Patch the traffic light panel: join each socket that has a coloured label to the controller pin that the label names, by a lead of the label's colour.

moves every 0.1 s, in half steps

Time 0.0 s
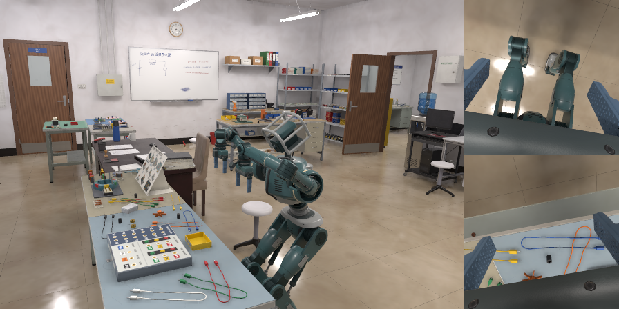C513 R483643746500600500545500411110e497600819 L518651687501600500455501589110e563606628

hold
B504501500
B513502499
B527504498
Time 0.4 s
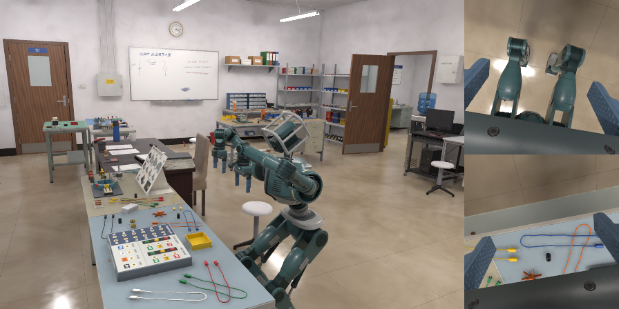C513 R481642745499600500545500411110e495600818 L515650685501600500455501589110e561606627

B540507497
B551509496
B557510495
B561510495
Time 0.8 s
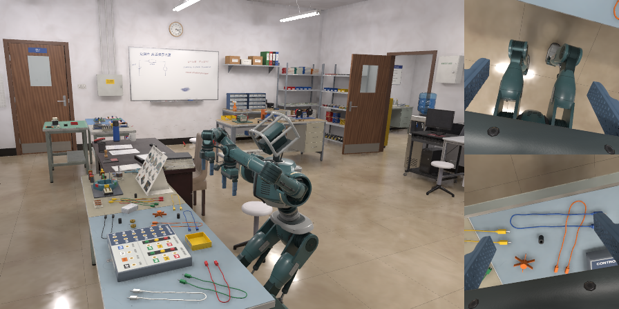C513 R463642732500600500544500410110e479600807 L496651672501600500456501590110e543606615

B562510495
B560510495
B555509496
B546508497
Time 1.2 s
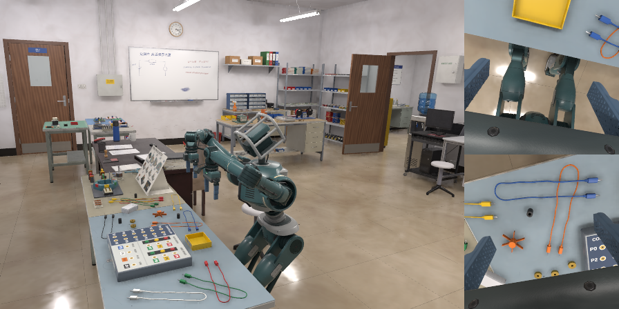C513 R442643719500600500542500409110e459600793 L474651658501600500457501590110e520606600

B536506497
B523504498
B510502499
hold
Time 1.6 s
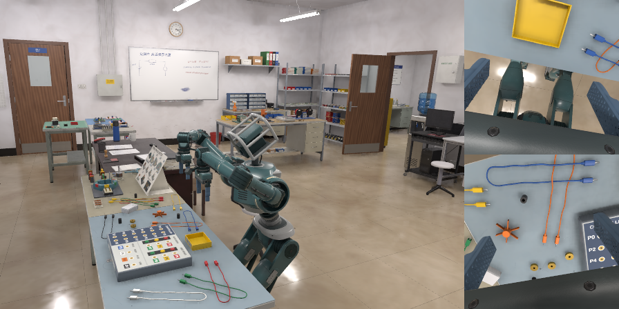C513 R435643714500600500542500409110e451600787 L467651653501600500458501591110e510606594

hold
hold
hold
hold
hold
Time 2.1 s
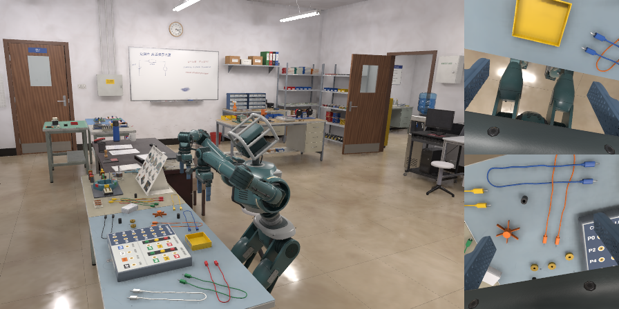C513 R436643714500600500542500409110e451600787 L468651654501600500458501591110e511606594

R488494513499504501460 L498508482504496501460
R476490526495508506460 L496516461509492503460
R469486534488520516460 L493522439521480503460
R467484538482532522460 L493524428531468504460
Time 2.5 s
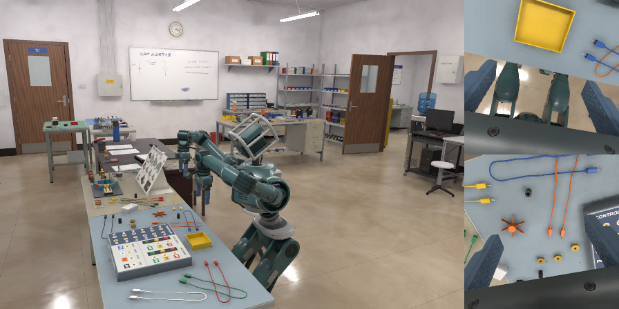C513 R431641719494600496535498406087e453603792 L467653647499600507451493587091e516611587

R469484537478540526460 L493524425537458507460
R469486534478542526460 L492522430537454507460
R469486534477544525461 L493520434537450507460e588550456
R467484535477542522500 L493518437536448506466e586544466
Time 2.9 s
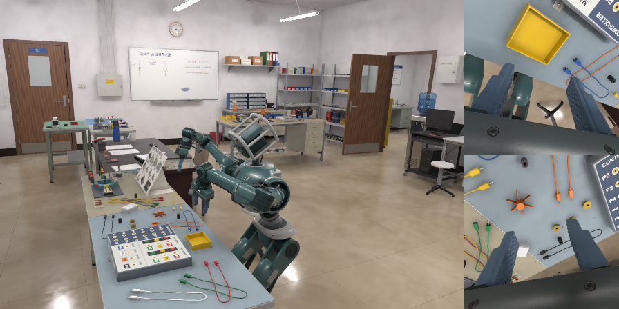C513 R424638727473595484507486401051e458611803 L465658631487594532427469561055e534624574

R466482539482534516500e510544531 L493516437534446504500e580540473
R463484542489524512500e499544521 L493518437533444503500
R467488535495512506500 L493518437530444503500
R477490525 L493518437526444502500
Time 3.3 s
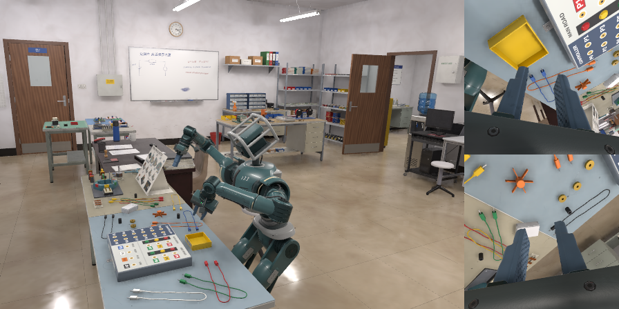C513 R417634735461590481490476404030e459619809 L464662618468583545412457517030e551633570

R489494512 L495518435525442499500
R496498504 L492522432525442499500
L492524427524442498500
L491526421525444496500
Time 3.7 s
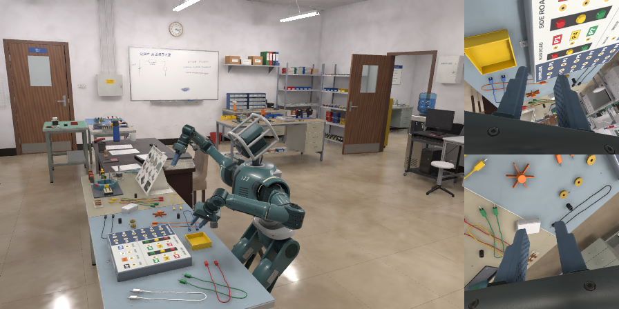C513 R415633737461590481490476404030e459620809 L463667603450576542414458471030e564638570

L491528415528446493500
L493532414531448493500
L491538415532450495500
L491546418535452494500
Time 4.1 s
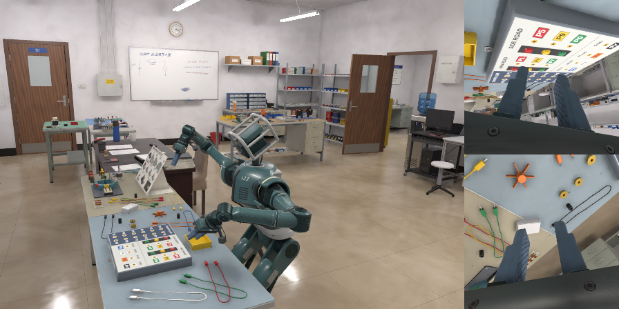C513 R415633737461590481490476403030e459620809 L461674585438569536432473432030e570642571

L489562432535454492500
L487578447534458493500
L483584471527466495500e490508496
L485580489518476495500e486506495
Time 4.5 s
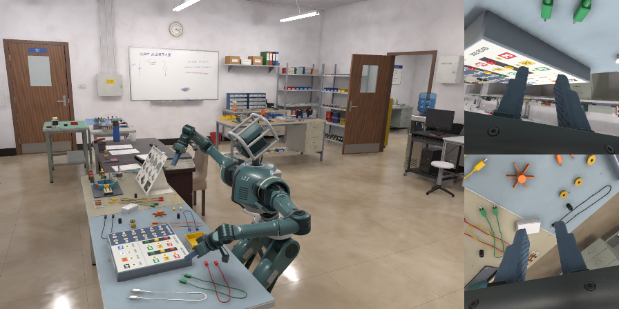C513 R415633736461590481490476403030e459620809 L458689574430564532455496411030e570644571

L486562501508486497500e480506495
L490544502e486506498
L494520503
hold
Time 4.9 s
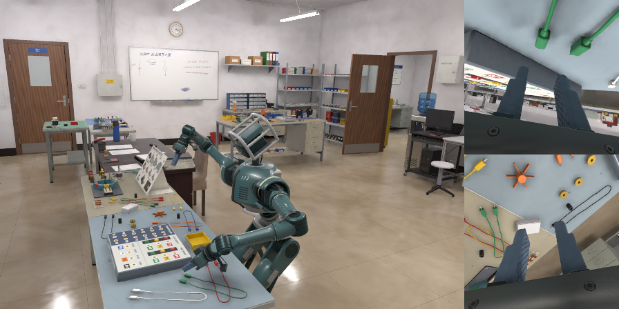C513 R415633737461590481490476403030e459620809 L456699574429564530461500408030e567645570

hold
L500500500
L500502500
L501510501
L503518506
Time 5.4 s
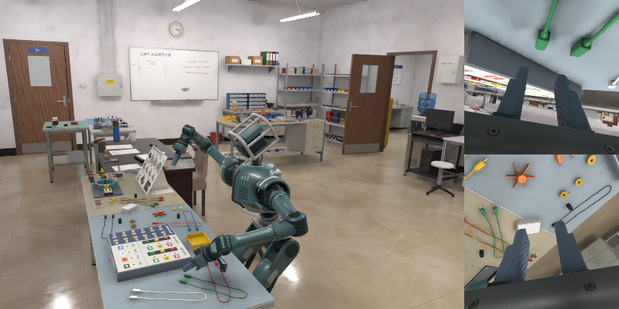C513 R415633737461590481490476403030e459620809 L456699574429564530461500408030e567645570

L502524507500502500500
L502526507
L503524506
L503524506
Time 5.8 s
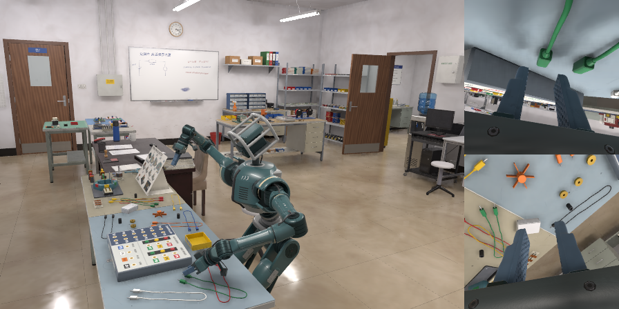C513 R415633737461590481490476403030e459620809 L457705576430564531460500408030e566646570

L502524504
L500524500
L500520500
L500514500
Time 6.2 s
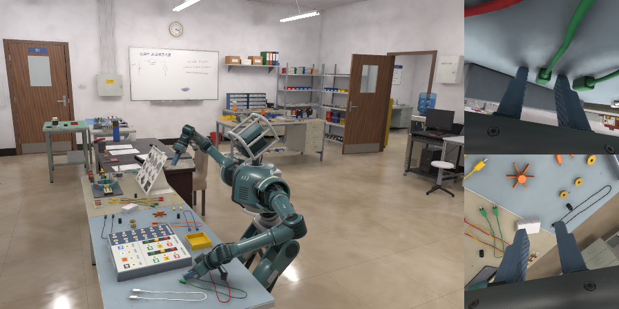C513 R415633737461590481490476403030e459620809 L457709576429564531460500408030e565648570

L500512500
hold
hold
L500508500
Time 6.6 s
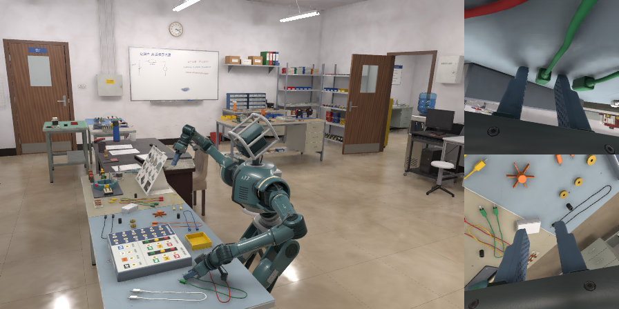C513 R416633737461590481490476403030e459620809 L457709576429563531460500408030e565648570

L500504500497500497470
hold
hold
L498504496500500500500
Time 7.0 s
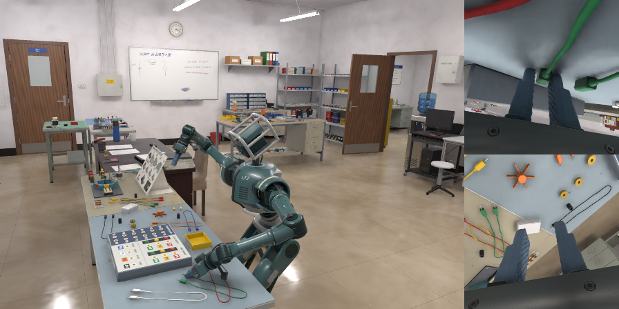C513 R416633737461590481490476403030e459620809 L457709576430564531460500408013e565648570

hold
hold
L499500499
L499486499
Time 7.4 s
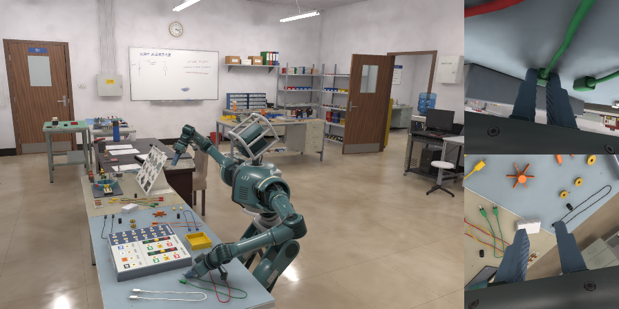C513 R415633737461590481490476403030e459620809 L457709576430564531460500408012e565648570

L500462500
L504424498494506500500
L505394494487514502500
L507382493483520503500
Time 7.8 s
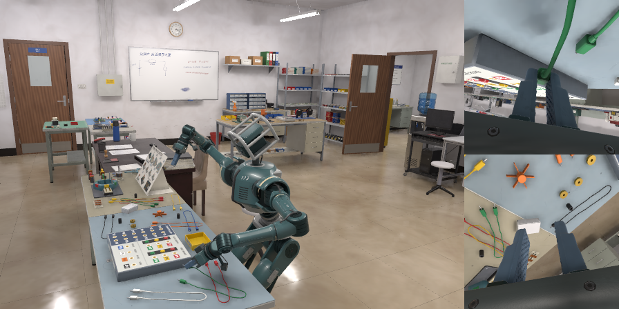C513 R415633737461590481490476403030e459620809 L458695575431565531456496410012e568645571

L508380491482524502500
L511382488479528502500
L511384488475530504500e487474499
L510386490473532505500e482468499
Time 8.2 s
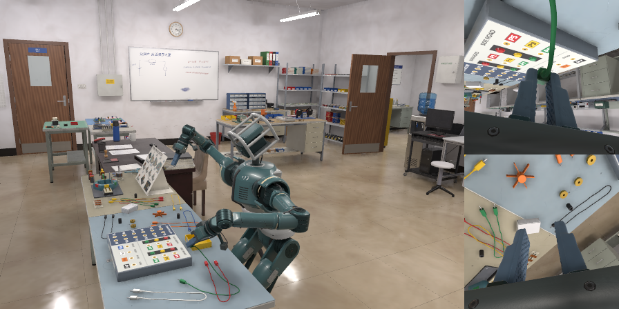C513 R415633736461590481490476403030e459619809 L460670573436569533439481423012e568640571

L510386490472532504500
L511388488472534504500
L511390488470536505500
L510392490469536507500
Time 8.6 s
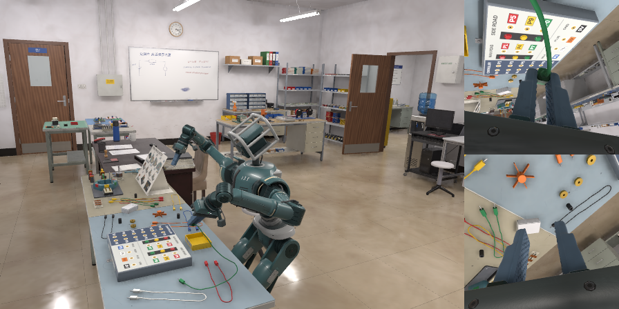C513 R415633737461590481490476403030e459620809 L462645570442574534423464446012e561633570

L511392491468536505500
L511394491466536507500
L510394490466538507500e452440516
L503398494466536507500
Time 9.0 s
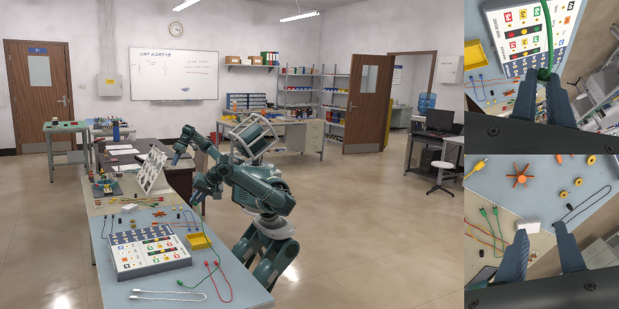C513 R415633736461590481490476403030e459620809 L464622568447579530415451480012e551623572

L493402505465536506500
L470430527463538507500
R500500500 L445468547463538507500
L433512558462536508500
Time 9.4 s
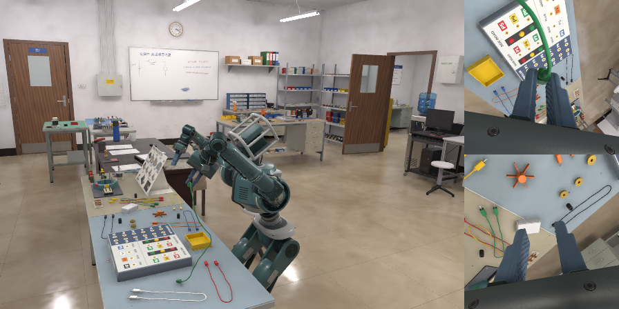C513 R416633737461590481490476403030e459620809 L458607573451584523417447517012e539611578

L433546561464536510500
L436564558465536508500
L437568556465536508500e483516498
L437570559464536510500e482514499
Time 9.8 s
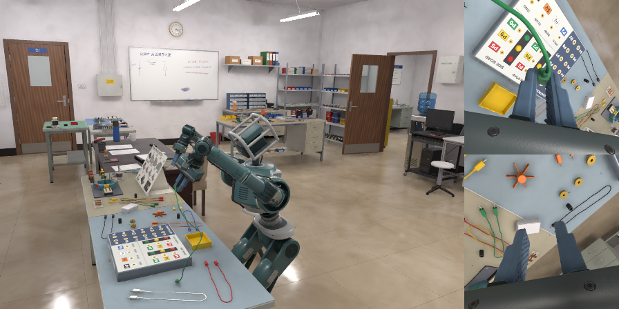C513 R415633736461590481490476403030e459620809 L444619585450586513430451552012e534614578

L437572559464534510500
L437572559465532508500
L434574559465530508500
L436576560466530507500
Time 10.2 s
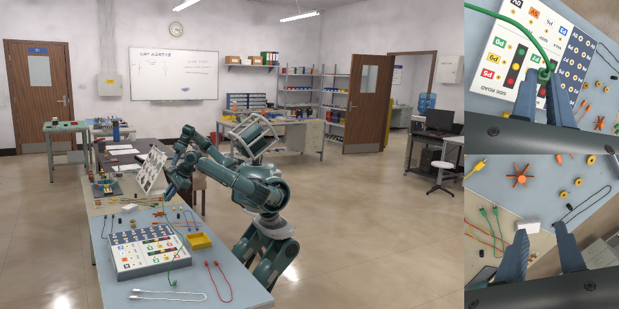C513 R415633736461590481490476403030e459620809 L430635598447585503449465578012e526617579

L436578560468528508500
L437580559468526508500
L440582559471524508500
L444588557472522507500e451518523
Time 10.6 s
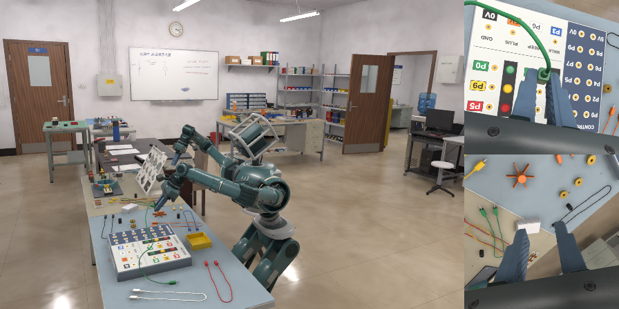C513 R416633736461590481490476403030e459620809 L417652611443582494467484593012e515621583

L448596553473520508500e453522524
L459604541478518506500e461530518
L470610532482514505500
L482604519
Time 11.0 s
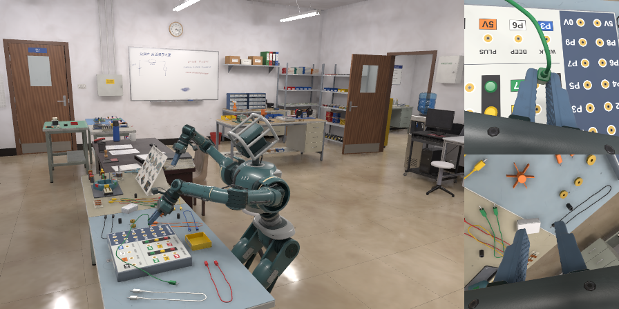C513 R415633736461590481490476403030e459620809 L408674620438577488481499598012e506627587

L492594509
L497570503
L500546500500500500500
L500520500
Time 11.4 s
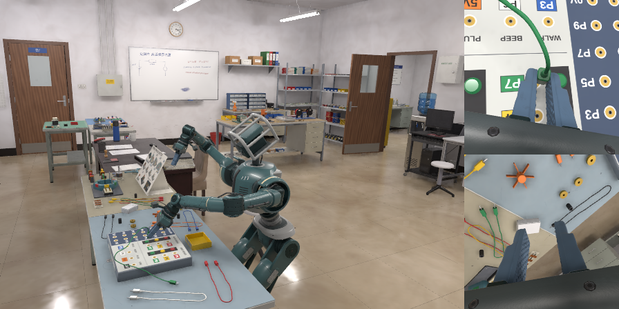C513 R415633736461590481490476403030e459620809 L407690622437577488481500598012e503635588

hold
L501500499
hold
hold
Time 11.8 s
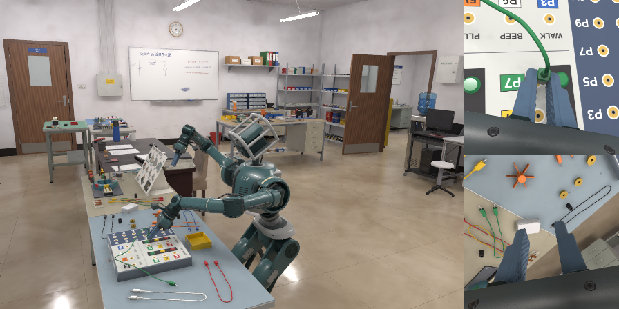C513 R415633736461590481490476403030e459620809 L407691621437577488481500598012e503635588

hold
hold
hold
L498508496
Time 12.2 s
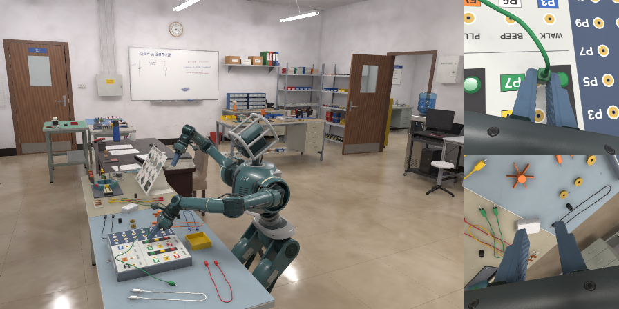C513 R415633736461590481490476403030e459620809 L407691621437577488481500598012e503635588

L498518493
L498518496
L500512500
L501508501
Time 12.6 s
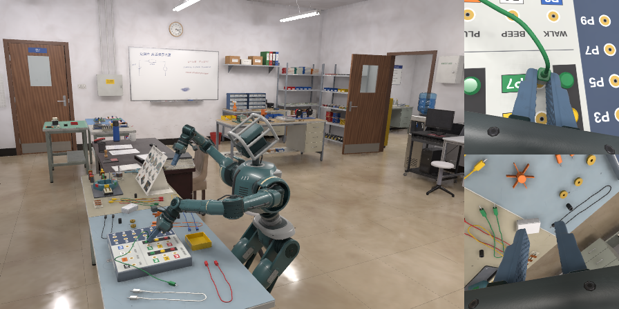C513 R415633736461590481490476403030e459620809 L406694621437577488481500598012e503637588

L500508500
L500510500
L500512500
L500510500
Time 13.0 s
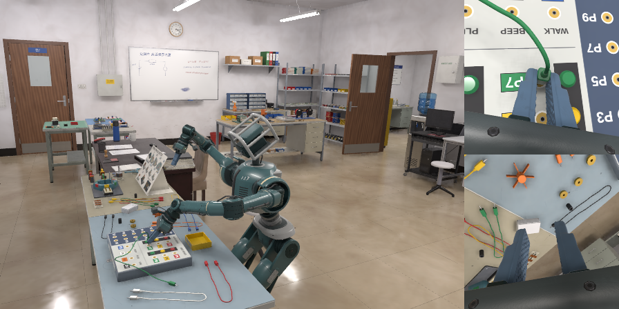C513 R416633737461590481490476403030e459620809 L406695621437577488481500598012e503638588

hold
hold
L500512500
L500518500
L500522500
